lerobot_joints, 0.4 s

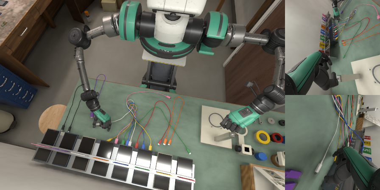R joints 42 71 -58 101 88 -28 -93, 538 -295 29, 71 -15 -69, 1 98 -21, 48, tips 15 4 124, 15 91 126, 6 43 74, -10 40 66, -22 39 60. L joints 96 98 -84 118 108 -56 -56, 442 360 231, 33 16 -93, -42 91 0, 14, tips 17 -27 106, 17 -67 108, 7 -44 74, -10 -40 66, -21 -39 60. Torso joints 264. Base. Camera 669 -9 909, -41 -9 -91, -20 98 0
{"right_j1.pos": 42.0, "right_j2.pos": 71.0, "right_j3.pos": -58.1, "right_j4.pos": 101.3, "right_j5.pos": 87.9, "right_j6.pos": -28.1, "right_j7.pos": -93.4, "right_grip.pos": 50, "right_thumb_x.pos": 15.3, "right_thumb_y.pos": 3.6, "right_thumb_z.pos": 124.2, "right_index_x.pos": 15.5, "right_index_y.pos": 90.6, "right_index_z.pos": 125.6, "right_middle_x.pos": 6.3, "right_middle_y.pos": 43.1, "right_middle_z.pos": 74.0, "right_ring_x.pos": -9.6, "right_ring_y.pos": 39.9, "right_ring_z.pos": 66.2, "right_little_x.pos": -21.5, "right_little_y.pos": 39.4, "right_little_z.pos": 59.7, "left_j1.pos": 96.2, "left_j2.pos": 97.7, "left_j3.pos": -84.3, "left_j4.pos": 117.7, "left_j5.pos": 108.0, "left_j6.pos": -56.0, "left_j7.pos": -56.4, "left_grip.pos": 15, "left_thumb_x.pos": 16.9, "left_thumb_y.pos": -26.7, "left_thumb_z.pos": 105.9, "left_index_x.pos": 17.2, "left_index_y.pos": -67.4, "left_index_z.pos": 107.5, "left_middle_x.pos": 6.5, "left_middle_y.pos": -43.8, "left_middle_z.pos": 73.8, "left_ring_x.pos": -9.9, "left_ring_y.pos": -40.3, "left_ring_z.pos": 66.2, "left_little_x.pos": -20.9, "left_little_y.pos": -39.3, "left_little_z.pos": 59.5, "t1.pos": 264.0, "forward.pos": 0.0, "left.pos": 0.0, "turn_left.pos": 0.0}

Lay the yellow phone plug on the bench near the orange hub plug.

{"right_j1.pos": 46.4, "right_j2.pos": 63.0, "right_j3.pos": -57.5, "right_j4.pos": 94.0, "right_j5.pos": 86.1, "right_j6.pos": -33.2, "right_j7.pos": -94.0, "right_grip.pos": 50, "right_thumb_x.pos": 16.1, "right_thumb_y.pos": 3.1, "right_thumb_z.pos": 124.5, "right_index_x.pos": 15.7, "right_index_y.pos": 90.0, "right_index_z.pos": 124.8, "right_middle_x.pos": 6.3, "right_middle_y.pos": 42.8, "right_middle_z.pos": 73.2, "right_ring_x.pos": -9.7, "right_ring_y.pos": 39.8, "right_ring_z.pos": 65.5, "right_little_x.pos": -21.4, "right_little_y.pos": 39.4, "right_little_z.pos": 59.8, "left_j1.pos": 96.2, "left_j2.pos": 97.7, "left_j3.pos": -84.3, "left_j4.pos": 117.7, "left_j5.pos": 108.0, "left_j6.pos": -56.0, "left_j7.pos": -56.4, "left_grip.pos": 15, "left_thumb_x.pos": 16.9, "left_thumb_y.pos": -26.6, "left_thumb_z.pos": 105.9, "left_index_x.pos": 17.6, "left_index_y.pos": -67.2, "left_index_z.pos": 107.4, "left_middle_x.pos": 6.5, "left_middle_y.pos": -43.7, "left_middle_z.pos": 73.6, "left_ring_x.pos": -9.3, "left_ring_y.pos": -40.3, "left_ring_z.pos": 65.8, "left_little_x.pos": -20.6, "left_little_y.pos": -39.3, "left_little_z.pos": 59.0, "t1.pos": 264.0, "forward.pos": 0.2, "left.pos": 0.0, "turn_left.pos": 0.0}
